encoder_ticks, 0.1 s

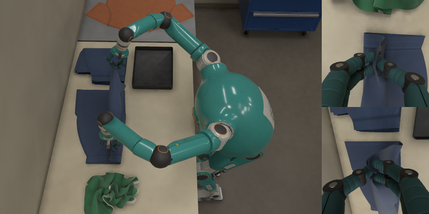R joints 137 72 -75 92 -83 95 52, 592 -209 238, 32 -1 -95, -95 0 -32, 0, tips 0 -12 144, 12 2 146, -12 3 143. L joints 138 67 -98 82 -67 88 42, 586 218 128, -1 0 -100, 100 -1 -1, 0, tips 0 10 145, 12 -6 147, -12 -7 146. Torso joints 336. Base. Camera 344 1074 1651, 0 -58 -81, -100 0 0
3605,2862,1192,3092,1101,3134,2635,0,0,-12,144,12,2,146,-12,3,143,3621,2806,935,2984,1283,3054,2521,0,0,10,145,12,-6,147,-12,-7,146,336,0,0,2048

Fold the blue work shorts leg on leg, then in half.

3611,2874,1200,3115,1118,3151,2650,0,0,13,130,12,-17,134,-12,-11,136,3625,2818,937,3006,1284,3058,2532,0,0,-18,129,12,15,135,-12,12,136,336,0,0,2048
